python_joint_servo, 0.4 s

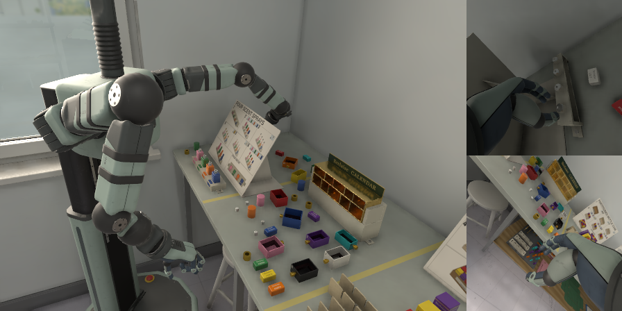R joints 119 10 -30 128 -57 18 -76, 384 -238 100, 0 -1 -100, 74 68 -1, 48, tips 13 9 105, 20 69 105, 6 70 105, -8 33 55. L joints 103 34 -17 57 42 -60 92, 347 613 105, 0 0 -100, 96 -26 0, 30, tips 13 -18 104, 20 -60 105, 5 -60 105, -8 -34 56. Torso joints 813. Base. Camera 678 -715 708, -30 84 -46, 94 35 2
right.servo_j([2.080, 0.166, -0.528, 2.227, -1.004, 0.311, -1.328])
right.gripper.move(0.048)
right.move_thumb(0.013, 0.009, 0.105)
right.move_index(0.020, 0.069, 0.105)
right.move_middle(0.006, 0.070, 0.105)
right.move_ring(-0.008, 0.033, 0.055)
left.servo_j([1.790, 0.594, -0.298, 0.986, 0.734, -1.055, 1.609])
left.gripper.move(0.030)
left.move_thumb(0.013, -0.018, 0.104)
left.move_index(0.020, -0.060, 0.105)
left.move_middle(0.005, -0.060, 0.105)
left.move_ring(-0.008, -0.034, 0.056)
torso.move(0.813)
base.move(0.000, 0.000, 0.000)

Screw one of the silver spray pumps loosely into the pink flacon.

right.move_index(0.020, 0.068, 0.105)
right.move_ring(-0.008, 0.034, 0.055)
left.servo_j([1.693, 0.608, -0.239, 0.933, 0.705, -1.037, 1.651])
left.move_index(0.020, -0.059, 0.106)
left.move_middle(0.005, -0.061, 0.105)
left.move_ring(-0.008, -0.033, 0.055)
base.move(0.000, 0.000, -0.001)
